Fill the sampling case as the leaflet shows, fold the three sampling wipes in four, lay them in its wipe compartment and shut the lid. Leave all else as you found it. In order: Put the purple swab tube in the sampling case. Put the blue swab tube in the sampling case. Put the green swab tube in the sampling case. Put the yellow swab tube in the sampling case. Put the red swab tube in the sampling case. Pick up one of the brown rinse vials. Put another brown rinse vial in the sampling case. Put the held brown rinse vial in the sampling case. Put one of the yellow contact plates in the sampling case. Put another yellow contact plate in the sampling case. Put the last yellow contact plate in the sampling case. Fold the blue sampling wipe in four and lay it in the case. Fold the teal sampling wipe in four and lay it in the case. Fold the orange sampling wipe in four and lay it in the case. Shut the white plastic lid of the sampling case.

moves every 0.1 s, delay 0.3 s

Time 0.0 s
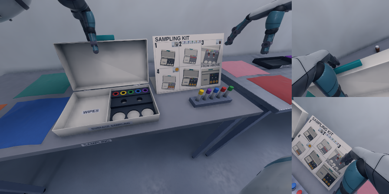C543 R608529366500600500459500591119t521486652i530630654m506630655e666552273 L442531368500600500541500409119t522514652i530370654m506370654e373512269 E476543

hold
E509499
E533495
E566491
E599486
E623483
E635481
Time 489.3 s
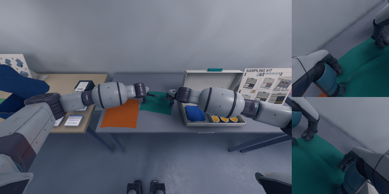C550 R550663372500600501498499600052t521522653i530594655m506594655e645581284 L498663380500600500487500401036t521470653i530414654m506414654e387593313 E500550

hold
Lm500501500
Rt502498501
R500504501500501500500i500501500
L500504501
R500503500500500500500 L500504501499500500500m500499500
R501504500 Lt501500500
L499503500i501500501
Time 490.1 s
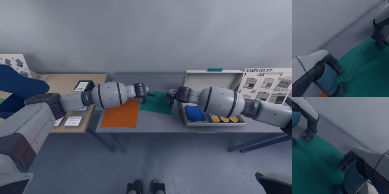C550 R550663373500600500499500600052t521522653i530594655m506594655e645581285 L498663380500600500487500401036t521470653i530414654m506414654e387593313 E500550

hold
L500504500
hold
Rt500499500 Li500499500
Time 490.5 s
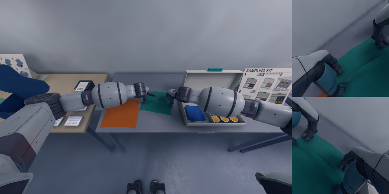C550 R550663372500600500498500600053t522521654i530594655m506594655e645580285 L498663380500600500487500401036t522470653i530414655m506414654e387593313 E500550

Lt499500500
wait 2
Rt500504500i500496500m500496500 Lt500496500i500504500m500503500
Rt500505500i500495500m500495500 Lt500495500i500505500m500505500
Ri500495500m500495500 Lt500495500i500505500
Rt500505500i500495500m500495500 Lt500495500i500505500m500505500
Rt500505500i500495500m500495500 Lt500495500i500505500m500505500
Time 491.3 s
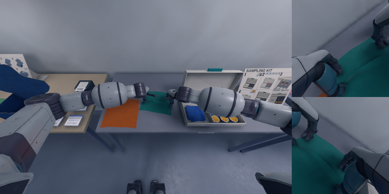C550 R550663372500600500498500600049t522522654i530592655m506591655e645581285 L498663380500600500487500401031t521468653i530417655m506416654e387593313 E500550

R501505501t500505500i500495500m500495500 Lt500495500i500505500m500505500
Rt500505500i500495500m500495500 L499504501500499501500t500494500i500505500m500505500
Rt500506500i500495500m500495500 Lt500493499i500505500m500505500
R501504501t500506500i500495500m500495500 Lt500493499i500505500m500505500
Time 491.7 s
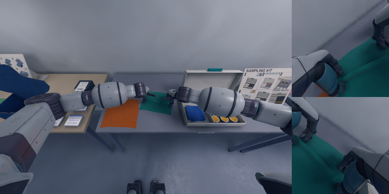C550 R550663372500600500498500600039t521526654i530586655m506585655e645581285 L498663380500600499487499401022t521465654i530423655m506422654e387593313 E500550

Rt500506500i500495500m500495500 L499505502t500492499i500505500m500505500
Rt500506500i500495500m500495500 Li500505500m500505500
R501505501t500507500i500494500m500495500 Lt500496500i500505500m500505500
Rt500507500i500494500m500495500 Lt500496500i500506500m500505500
